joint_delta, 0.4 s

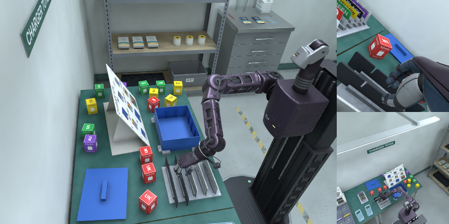R joints 98 -3 -115 85 53 -68 103, 551 126 88, 12 0 -99, 99 0 12, 18, tips 13 24 105, 20 54 105, 5 55 105, -8 34 55, -18 33 50. Torso joints 615. Base. Camera 796 756 998, -19 -74 -65, -98 20 6

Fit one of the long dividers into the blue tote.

R423509530481427478486493t500506500i500496500m500495500r500500500l500500499 T503 B500500500
